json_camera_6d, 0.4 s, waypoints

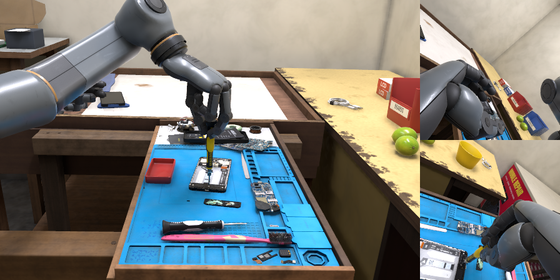R 0 -22 696, 5 94 34, 92 9 -39, 4, tips 16 35 123, 24 56 125, 6 54 125, -14 43 56. L -227 -91 760, 100 7 -3, -6 40 -92, 43, tips 17 -17 124, 26 -76 125, 6 -76 125, -13 -40 67. Camera 353, 3 -93 -36
{"right": {"position": [0.000, -0.022, 0.696], "rotation": [0.399, -0.326, 0.857, 0.916, 0.095, -0.390], "gripper": 0.004, "thumb": [0.016, 0.035, 0.123], "index": [0.024, 0.056, 0.125], "middle": [0.006, 0.054, 0.125], "ring": [-0.014, 0.043, 0.056]}, "left": {"position": [-0.227, -0.091, 0.760], "rotation": [0.049, -0.915, -0.400, -0.056, 0.397, -0.916], "gripper": 0.043, "thumb": [0.017, -0.017, 0.124], "index": [0.026, -0.076, 0.125], "middle": [0.006, -0.076, 0.125], "ring": [-0.013, -0.040, 0.067]}}

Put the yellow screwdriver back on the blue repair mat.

{"right": {"position": [0.001, -0.021, 0.696], "rotation": [0.451, -0.316, 0.835, 0.891, 0.113, -0.439], "gripper": 0.000, "thumb": [0.018, 0.046, 0.120], "index": [0.024, 0.049, 0.122], "middle": [0.006, 0.049, 0.122], "ring": [-0.014, 0.043, 0.056]}, "left": {"position": [-0.227, -0.091, 0.760], "rotation": [0.050, -0.915, -0.401, -0.057, 0.398, -0.916], "gripper": 0.043, "thumb": [0.017, -0.017, 0.124], "index": [0.026, -0.076, 0.125], "middle": [0.006, -0.076, 0.125], "ring": [-0.013, -0.040, 0.066]}}
